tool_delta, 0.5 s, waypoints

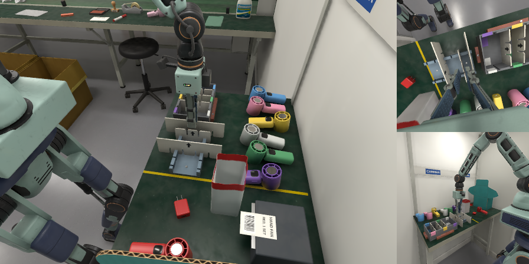R -23 459 517, 0 100 0, 16 0 99, 16. Base. Camera 1362, -1 71 71, 100 1 0

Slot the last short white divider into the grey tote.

R500500543500500500500 B500500500
